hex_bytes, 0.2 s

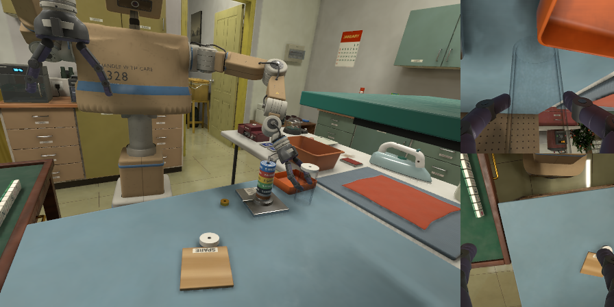R -351 72 527, 0 100 0, 95 0 33, 126, tips 0 -74 146, 0 74 147. L 290 354 700, 53 71 -47, 67 0 75, 52, tips 0 34 146, 0 -35 146. Base. Camera 425, 3 35 94, 100 -8 0

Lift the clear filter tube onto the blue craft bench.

8008008008008008000008008008008008008008008008007ED8047EBB288008DA83F8006C9874800800800
